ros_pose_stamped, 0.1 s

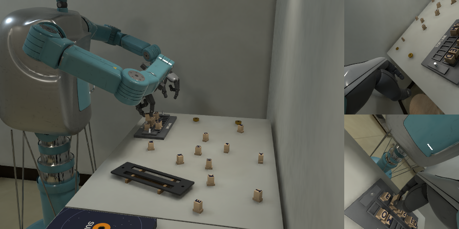R 378 35 81, 18 13 -98, -96 24 -14, 6, tips 15 31 124, 16 59 125, 7 45 63. L 477 297 82, 0 0 -100, -91 42 0, 19, tips 15 -23 124, 15 -71 126, 6 -43 74. Base. Camera 460 -1396 564, 1 95 -32, 100 -2 0
right_pose: {position: {x: 0.3777, y: 0.0351, z: 0.0805}, orientation: {x: -0.618, y: 0.778, z: -0.003, w: 0.111}}
right_gripper: {position: 0.0058}
right_thumb: {thumb_x: 0.0153, thumb_y: 0.0310, thumb_z: 0.1243}
right_index: {index_x: 0.0158, index_y: 0.0587, index_z: 0.1251}
right_middle: {middle_x: 0.0065, middle_y: 0.0450, middle_z: 0.0626}
left_pose: {position: {x: 0.4774, y: 0.2966, z: 0.0824}, orientation: {x: 0.538, y: -0.843, z: 0.001, w: 0.000}}
left_gripper: {position: 0.0194}
left_thumb: {thumb_x: 0.0149, thumb_y: -0.0226, thumb_z: 0.1244}
left_index: {index_x: 0.0153, index_y: -0.0708, index_z: 0.1257}
left_middle: {middle_x: 0.0065, middle_y: -0.0432, middle_z: 0.0736}
base: {forward: 0.0000, left: 0.0000, turn_left: 0.000}

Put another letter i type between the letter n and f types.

right_pose: {position: {x: 0.3777, y: 0.0361, z: 0.0715}, orientation: {x: -0.615, y: 0.781, z: -0.004, w: 0.111}}
right_gripper: {position: 0.0000}
right_thumb: {thumb_x: 0.0169, thumb_y: 0.0438, thumb_z: 0.1209}
right_index: {index_x: 0.0178, index_y: 0.0466, index_z: 0.1210}
right_middle: {middle_x: 0.0065, middle_y: 0.0450, middle_z: 0.0625}
left_pose: {position: {x: 0.4774, y: 0.2967, z: 0.0824}, orientation: {x: 0.538, y: -0.843, z: 0.001, w: 0.000}}
left_gripper: {position: 0.0190}
left_thumb: {thumb_x: 0.0150, thumb_y: -0.0220, thumb_z: 0.1244}
left_index: {index_x: 0.0153, index_y: -0.0704, index_z: 0.1257}
left_middle: {middle_x: 0.0065, middle_y: -0.0434, middle_z: 0.0736}
base: {forward: 0.0001, left: 0.0000, turn_left: 0.000}
